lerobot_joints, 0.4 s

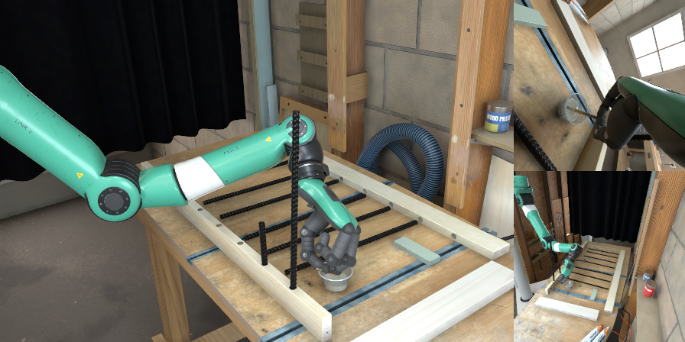R joints 68 33 73 -49 -99 34, 161 -634 942, -44 25 -87, -54 -84 3, 0, tips 24 46 134, 28 65 136, 9 55 81. Camera -645 -738 1513, 88 23 -41, 22 -97 -7
{"j1.pos": 67.8, "j2.pos": 32.8, "j3.pos": 73.3, "j4.pos": -48.6, "j5.pos": -99.0, "j6.pos": 33.9, "grip.pos": 0, "thumb_x.pos": 23.8, "thumb_y.pos": 46.5, "thumb_z.pos": 134.0, "index_x.pos": 27.7, "index_y.pos": 65.0, "index_z.pos": 135.8, "middle_x.pos": 8.7, "middle_y.pos": 55.0, "middle_z.pos": 81.0}

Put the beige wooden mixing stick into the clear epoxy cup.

{"j1.pos": 67.8, "j2.pos": 32.8, "j3.pos": 73.1, "j4.pos": -48.5, "j5.pos": -98.7, "j6.pos": 34.2, "grip.pos": 0, "thumb_x.pos": 24.6, "thumb_y.pos": 51.1, "thumb_z.pos": 131.8, "index_x.pos": 28.4, "index_y.pos": 61.5, "index_z.pos": 134.3, "middle_x.pos": 8.7, "middle_y.pos": 55.1, "middle_z.pos": 81.1}
